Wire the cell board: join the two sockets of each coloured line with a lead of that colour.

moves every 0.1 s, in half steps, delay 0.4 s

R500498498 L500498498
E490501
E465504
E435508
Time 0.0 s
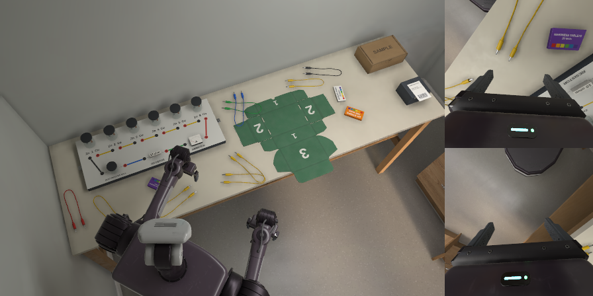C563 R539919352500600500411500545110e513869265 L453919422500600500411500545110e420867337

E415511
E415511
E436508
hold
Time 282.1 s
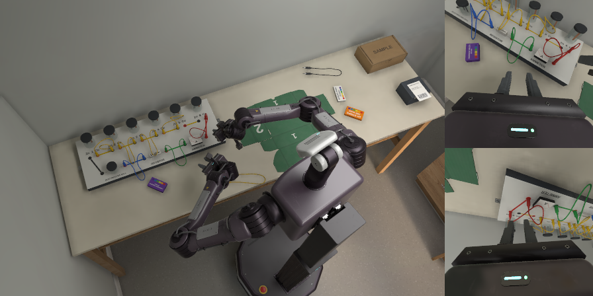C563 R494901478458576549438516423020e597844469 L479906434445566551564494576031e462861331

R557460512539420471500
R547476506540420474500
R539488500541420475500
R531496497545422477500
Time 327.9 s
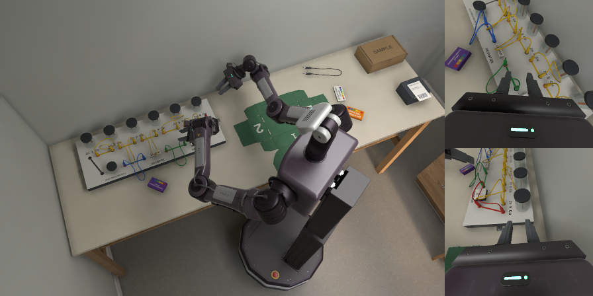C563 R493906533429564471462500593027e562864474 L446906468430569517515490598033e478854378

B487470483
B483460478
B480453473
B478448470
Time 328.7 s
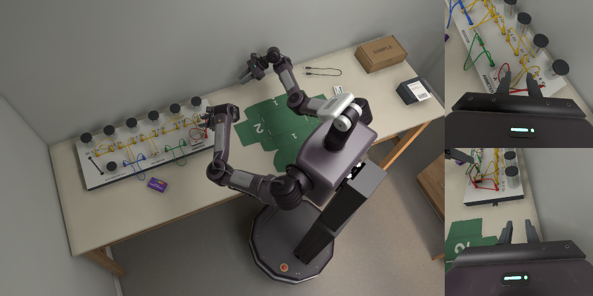C563 R527906551427564477470500595027e587864485 L475906490431569523523490597033e496854395

B480453473
B483460477
B486468482
B490477487
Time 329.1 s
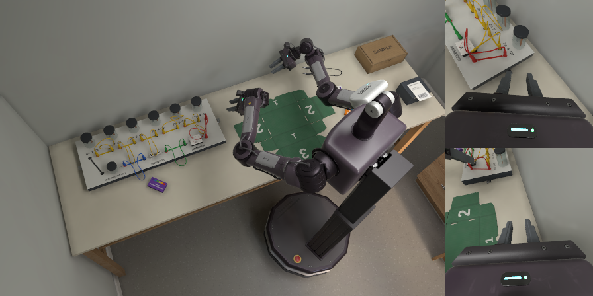C563 R573906570425564485481500598027e629864498 L515906515434569531533490594033e529854421

B495488493
B499495497
B499493496
B498483491
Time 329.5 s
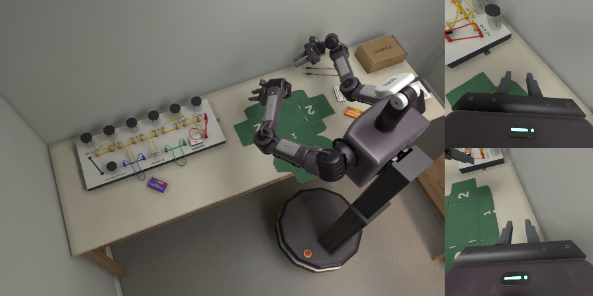C563 R598906578424564489486500599027e648864502 L537906526436569534538490592033e543854430

B496471485
B495462480
B493454476
B492449473
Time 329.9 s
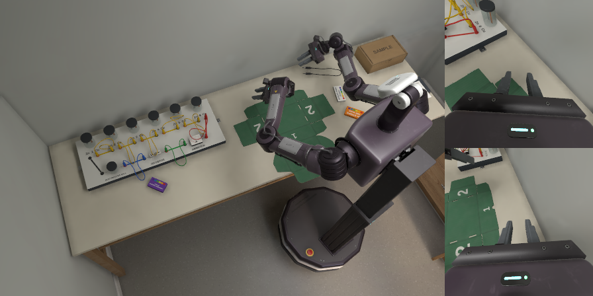C563 R602906579425565491488500599027e654864504 L540907528437569535540490591033e548854433

B491446471
B491445470
B491444470
B492446471
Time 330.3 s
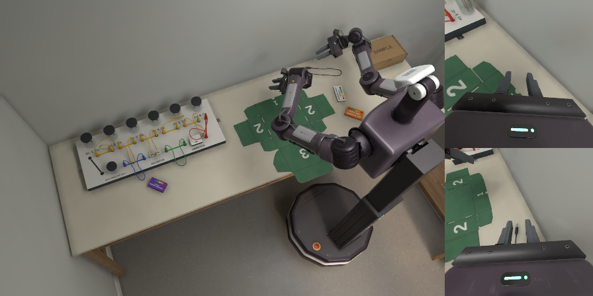C563 R636906593424564496496500600027e681864514 L571906547440569540547490588033e570854452

B493449473
B493455475
B494461479
B495469484
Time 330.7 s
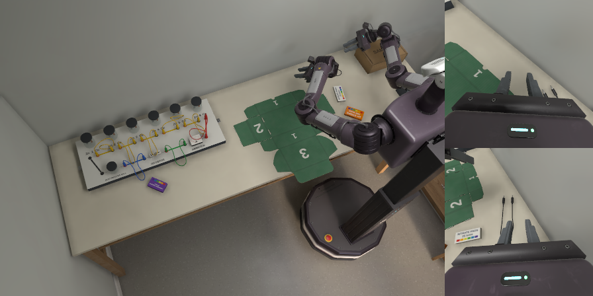C563 R676906605424564504505500600027e713864522 L606906565443569545555490583033e597854470

B497479489
B499489493
hold
hold
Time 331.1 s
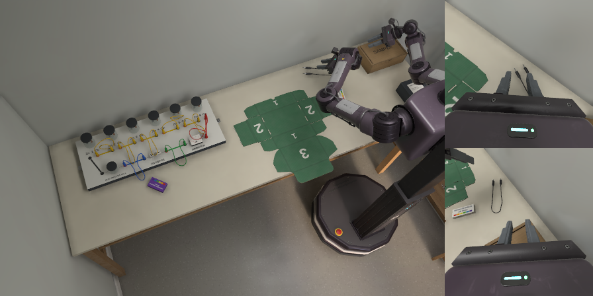C563 R706906611424564509511500599027e737864526 L634906576446569549560490579033e618854482

hold
hold
hold
hold
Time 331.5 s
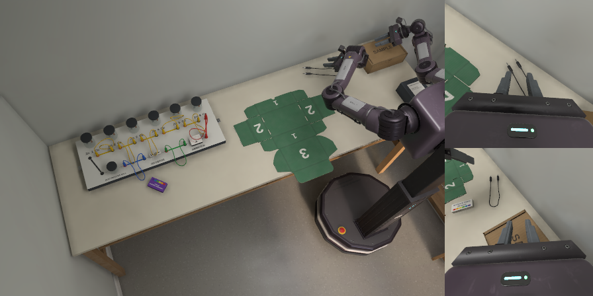C563 R710906612424564509512500599027e741864526 L637907578447569550561490579033e621854484

hold
hold
hold
hold
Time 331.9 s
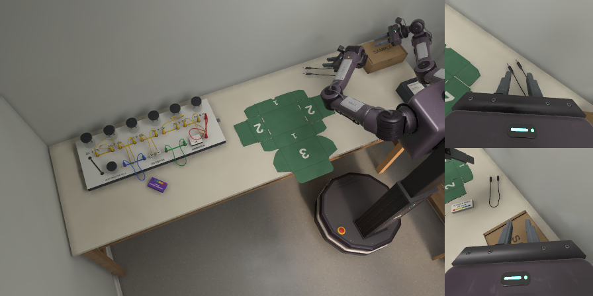C563 R710906612424564510513500599027e741864526 L638906578447569550561490578033e621854484

L500502496497492507500
L500510496494484515500
R501498496 L502528494494486515500
L499544491496488511500
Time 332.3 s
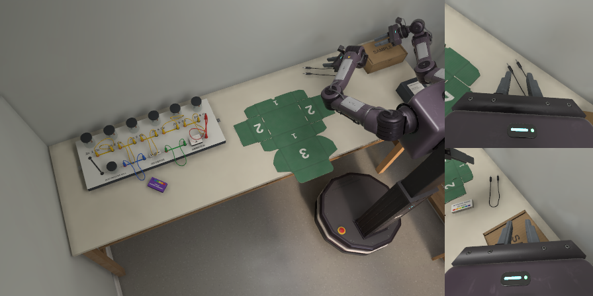C563 R710906612424564510513500599027e741864526 L637906578447569550561490578033e621854484

L495558490
L494564489501498503500
L494556489
L497542490
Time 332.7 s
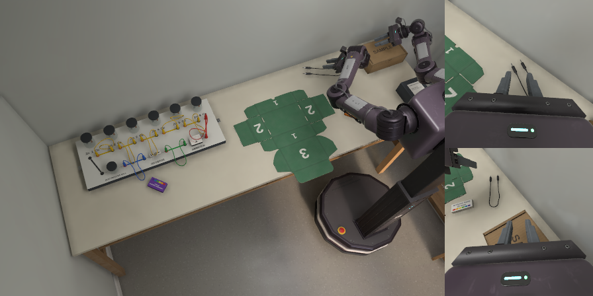C563 R710907612424564510513500599027e741864526 L637913577436565541553499585033e630856488

L500524494
L500510496
hold
hold
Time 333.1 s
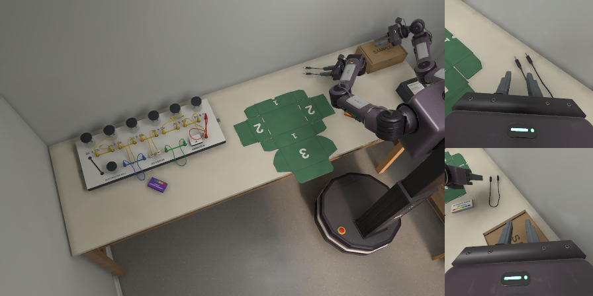C563 R710907612424564510513500599027e741864526 L636924576434564540552500585033e631857488

hold
L496500499
L490504503
L479514511
L466524517
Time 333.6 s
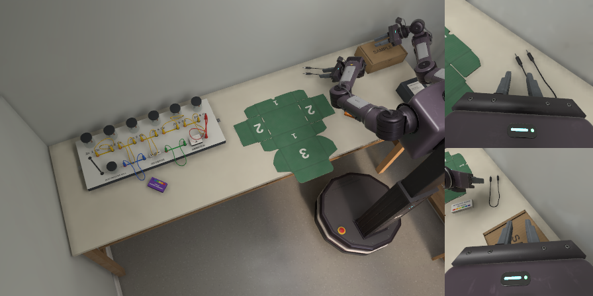C563 R710907612424564510513500599027e741864526 L636927576435564540552500585033e631857488

L455530523
L451530526
L456528524
L465524518
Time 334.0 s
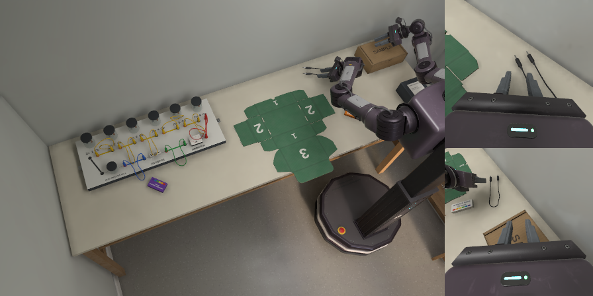C563 R710906612424564510513500599027e741864526 L632931579434564540552500585033e632856489

L479514509
L489504500
hold
L498498495
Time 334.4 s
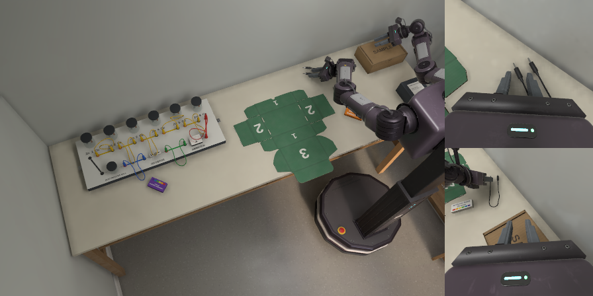C563 R710907612424564510513500599027e741864526 L622937585434564540552500585033e637855491

L500498496500500500467
hold
hold
hold
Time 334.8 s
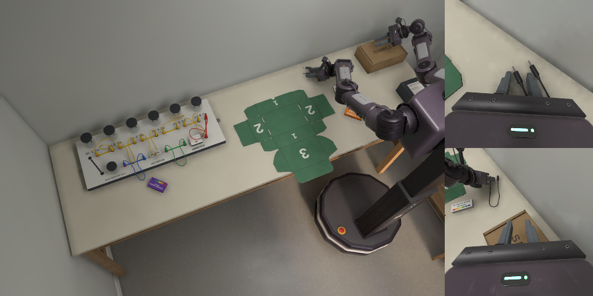C563 R710907612424564510513500599027e741864526 L621938585435564540552500585033e637855491

hold
hold
hold
hold
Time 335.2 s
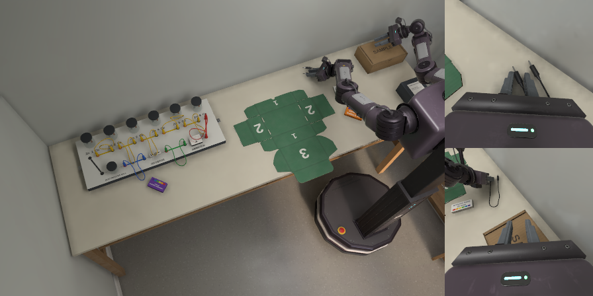C563 R710907612424564510513500599027e741864526 L621938586435564540552500585015e637855491

R498496495511494498500 L500488496
R495494492526484495500e494506493 L500470496
R487492489549466489500e486510486 L498440495
R480488486570452485500e481516478 L500418496501502498500
R476484484579444479500e479520472 L514420503504510489500
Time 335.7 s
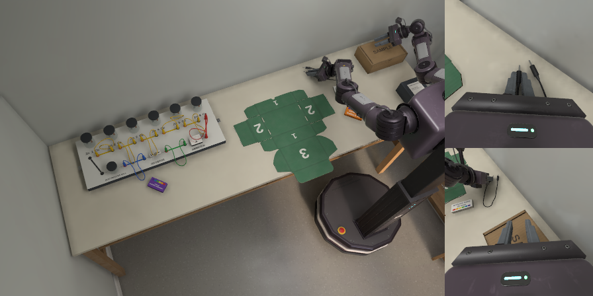C563 R710907612424564510513500599027e741864526 L621938586434564540552500585010e638855491

R475478486580442476500e483520472 L534434511508520480500
R477476487581442474500e488522472 L560452521511534466500
R479474488580440471500e503526475 L581464529515542456500
R479472488579440469500 L579472529516542459500
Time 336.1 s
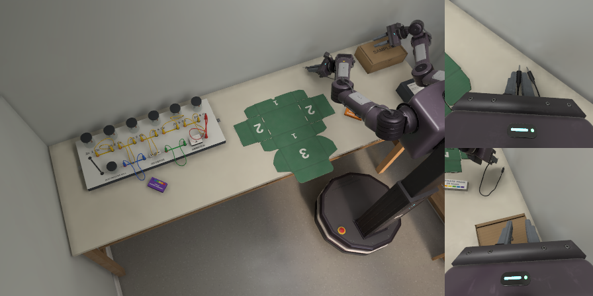C563 R707905610427566516482458589027e735867521 L622925586436565542554498584010e627849490

R479472488577440468500 L564478523514536465500
R480478486574440464500 L538486513509524478500
R478482485573440462500 L516492504506510491500
R477486487572438459500 L504498500
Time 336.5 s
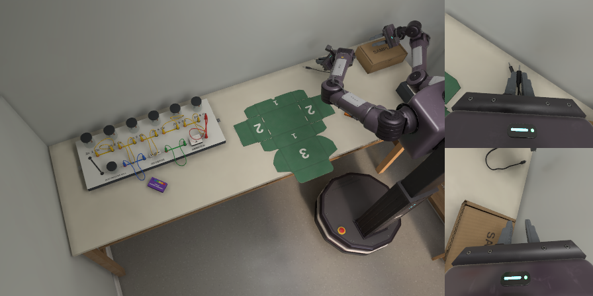C563 R701900608432569526439427532027e734873515 L636915591468573561570474567010e615844484

R479490488570438459500
R479494488569438456500
R477496489568438453500 L501498498
R477498489566438451500
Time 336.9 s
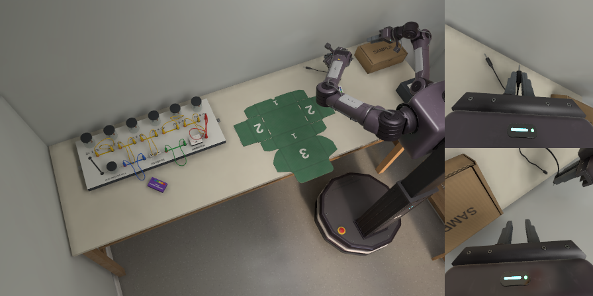C563 R697896606437570535422445469027e741879511 L642912594487572568574461554010e612844482

R477500487565440448500
R477504487564440446500
R477506487560438444500
R477512487559438442500
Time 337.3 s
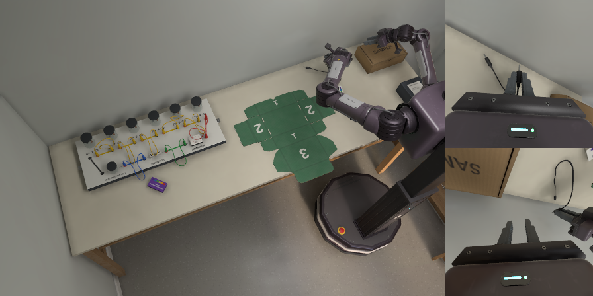C563 R691895604444570544446509416027e759884510 L643913594487572568574461554010e612844482

R477516487558438439500
R477520487554440438500
R477522487553440437500
R477522487551440434500
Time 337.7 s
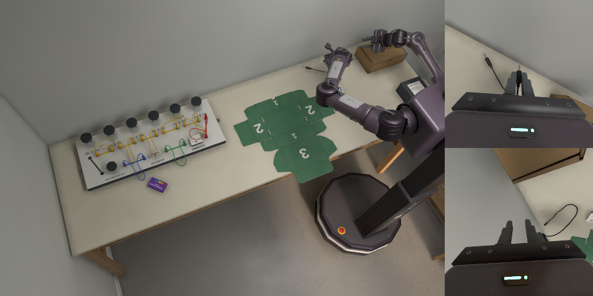C563 R686897602451569553503562422027e774879515 L643912594487572568574461554010e612844482

R477522487550442432500
R477518487547442428500
R477514487545442429500
R479510488539448434500
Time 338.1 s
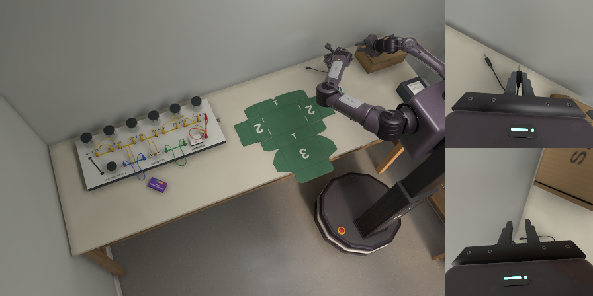C563 R681902599458568560565569468027e781869524 L643913594487572568574461554010e612844482

R485506490531456441500
R490502492518472464500
R498500495508490486500
hold
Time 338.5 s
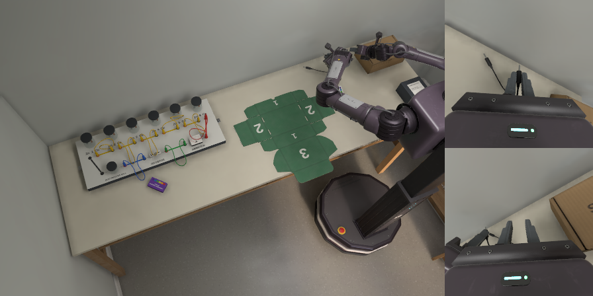C563 R676905598465566567593533517027e779861531 L643913594487572568574461554010e612844482

R501498496500500500500
hold
hold
hold
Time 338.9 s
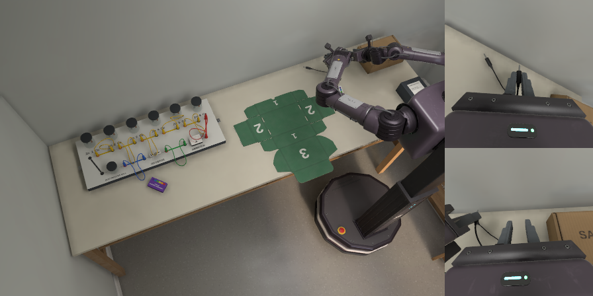C563 R674906597469564570592500540027e776855535 L642913594487572568574461554010e612844482

hold
R501498498
R500500500
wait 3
B500503500
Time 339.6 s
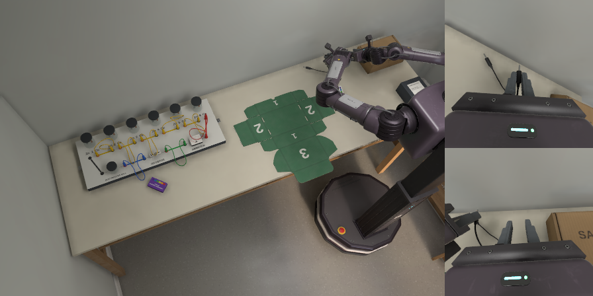C563 R674907597469564570592500540027e776856535 L643913594487572568574461554010e612844482

B500513500
B500526500
B499538500
B499547500
L492498493501502498500 B499553501
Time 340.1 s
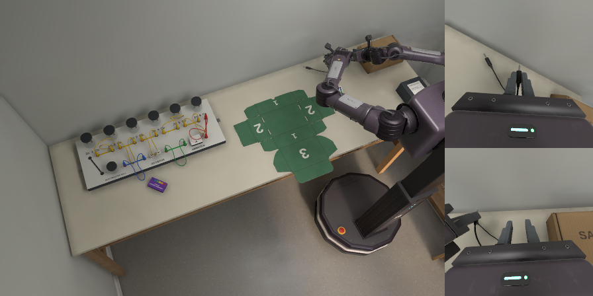C563 R674907597469564570592500540027e774855534 L642913594487572568574461554010e610844481

B499556501
B499554500
B500548499
B500539500
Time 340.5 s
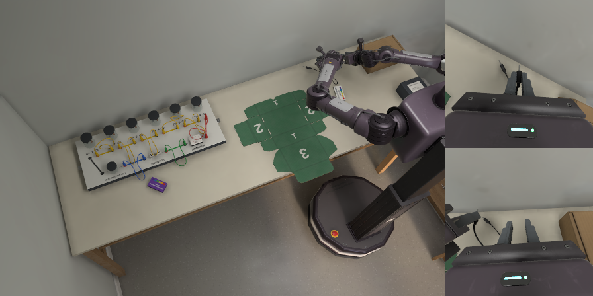C563 R656907589469564570592500540027e755856527 L625913587488572568574461554010e591844473

B499529500
B499517500
hold
hold
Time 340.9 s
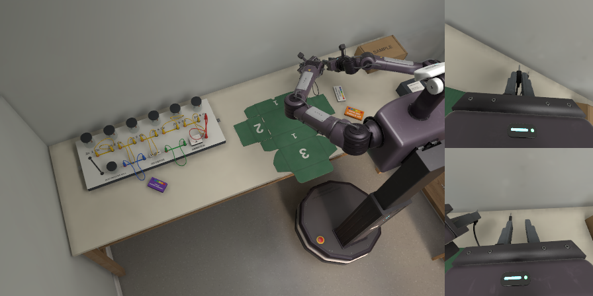C563 R634906580470564570592500540027e735856518 L603913578488572569575461554010e571844465

hold
hold
hold
hold
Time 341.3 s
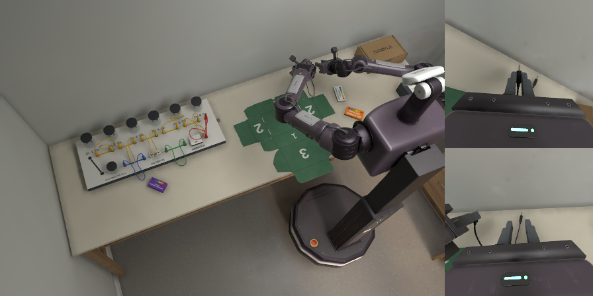C563 R629906578469564570592500540027e731855517 L597912575488572569575461554010e567844463

hold
hold
hold
hold
